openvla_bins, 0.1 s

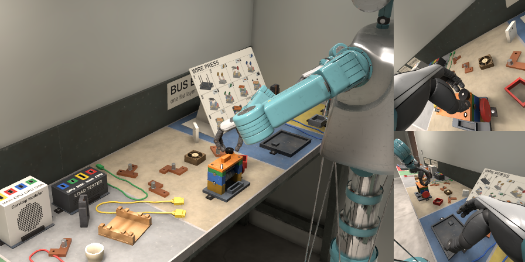R 442 -131 2114, -10 98 -15, -99 -8 13, 72, tips 15 3 124, 24 90 126, 7 90 125. L 115 57 1858, -1 89 45, 100 4 -6, 32, tips 15 -24 124, 24 -70 125, 6 -71 125. Base. Camera 1002, 1 -90 -44

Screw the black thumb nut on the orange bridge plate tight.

128 128 128 128 128 128 193 128 128 128 128 128 128 128 128 128 128 128 129 128 128 127 84 128 128 128 128 128 128 128 128 128 128 128 128
